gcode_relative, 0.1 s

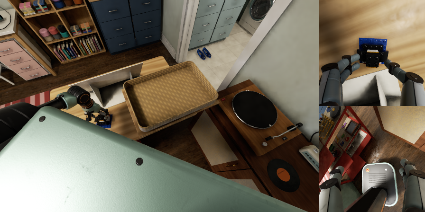R 170 -174 766, 48 34 -81, 0 -92 -39, 126, tips 0 -75 146, 12 74 147, -12 74 147. L 283 485 928, 0 0 -100, -40 92 0, 56, tips 0 38 145, 12 -36 146, -12 -36 147. Base. Camera 110 26 1669, 44 17 -88, 37 -93 0

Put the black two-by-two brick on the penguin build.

T2 G91 G1 X0.7 Y-11.2 Z10.1 A1.4 B-2.2 C-0.1 S79.0
T2 M100 (thumb) 0.0 1.0 0.3
